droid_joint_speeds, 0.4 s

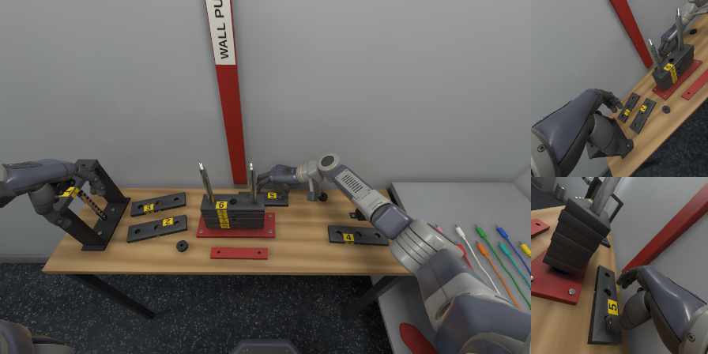R joints 19 55 -66 41 109 -54 -82, 609 -16 795, 9 34 -94, 25 90 35, 66, tips 16 7 125, 24 88 126, 6 88 126, -10 41 66, -21 39 59. L joints 107 99 -77 116 107 -60 -4, 372 367 1052, 0 -1 -100, -97 26 0, 63, tips 15 -7 124, 24 -85 126, 6 -85 126, -10 -41 66, -21 -39 59. Torso joints 562. Base. Head 0 48. Camera 111 3 1422, 67 0 -74, 0 -100 0

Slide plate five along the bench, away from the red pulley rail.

[0.16, -0.01, 0.04, 0.00, -0.03, -0.15, -0.09, 0.15, -0.001, -0.006, -0.002, 0.000, 0.000, 0.000, 0.000, 0.000, 0.000, 0.000, 0.000, 0.000, 0.000, 0.000, 0.000, 0.00, 0.00, 0.00, 0.00, 0.00, 0.00, 0.00, 0.35, 0.000, 0.000, 0.000, 0.000, 0.000, 0.000, 0.000, 0.000, 0.000, 0.000, 0.000, 0.000, 0.000, 0.000, 0.000, 0.000, 0.000, 0.000, 0.000, 0.00, 0.00]
